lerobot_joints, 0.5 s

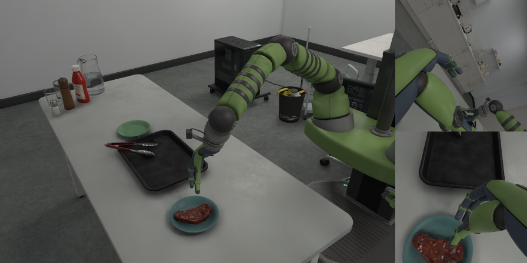R joints -18 58 -6 60 143 -68 -35, 813 -114 76, 39 27 -88, -27 -88 -39, 35, tips 15 21 147, 23 69 143, 6 72 143. L joints 36 10 -1 129 97 69 -56, 540 316 277, 30 -95 10, -95 -29 13, 118, tips 15 27 141, 23 -110 144, 6 -110 144. Torso joints 299. Camera 1210 548 742, -45 -73 -51, -84 54 -4
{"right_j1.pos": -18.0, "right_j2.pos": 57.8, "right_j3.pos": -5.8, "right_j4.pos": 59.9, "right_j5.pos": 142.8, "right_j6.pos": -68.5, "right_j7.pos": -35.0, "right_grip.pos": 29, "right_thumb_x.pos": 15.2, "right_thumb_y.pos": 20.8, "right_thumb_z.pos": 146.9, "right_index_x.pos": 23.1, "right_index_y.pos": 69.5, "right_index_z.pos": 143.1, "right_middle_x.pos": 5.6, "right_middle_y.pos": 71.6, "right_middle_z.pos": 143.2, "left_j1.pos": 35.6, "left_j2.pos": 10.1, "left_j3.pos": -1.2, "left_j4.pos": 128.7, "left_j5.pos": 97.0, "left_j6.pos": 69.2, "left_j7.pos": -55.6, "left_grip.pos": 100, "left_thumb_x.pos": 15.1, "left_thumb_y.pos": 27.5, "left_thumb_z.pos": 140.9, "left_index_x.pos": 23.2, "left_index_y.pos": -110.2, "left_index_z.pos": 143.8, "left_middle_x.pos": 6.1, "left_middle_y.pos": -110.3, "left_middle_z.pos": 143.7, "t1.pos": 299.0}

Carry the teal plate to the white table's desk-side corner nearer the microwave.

{"right_j1.pos": -4.1, "right_j2.pos": 57.8, "right_j3.pos": 9.8, "right_j4.pos": 56.1, "right_j5.pos": 147.5, "right_j6.pos": -75.3, "right_j7.pos": -34.4, "right_grip.pos": 29, "right_thumb_x.pos": 15.3, "right_thumb_y.pos": 15.6, "right_thumb_z.pos": 146.3, "right_index_x.pos": 22.8, "right_index_y.pos": 65.5, "right_index_z.pos": 143.8, "right_middle_x.pos": 5.6, "right_middle_y.pos": 65.6, "right_middle_z.pos": 143.3, "left_j1.pos": 35.6, "left_j2.pos": 10.2, "left_j3.pos": -1.2, "left_j4.pos": 128.7, "left_j5.pos": 97.0, "left_j6.pos": 69.2, "left_j7.pos": -55.6, "left_grip.pos": 100, "left_thumb_x.pos": 15.1, "left_thumb_y.pos": 27.5, "left_thumb_z.pos": 140.9, "left_index_x.pos": 23.2, "left_index_y.pos": -110.2, "left_index_z.pos": 143.8, "left_middle_x.pos": 6.1, "left_middle_y.pos": -110.3, "left_middle_z.pos": 143.7, "t1.pos": 299.2}
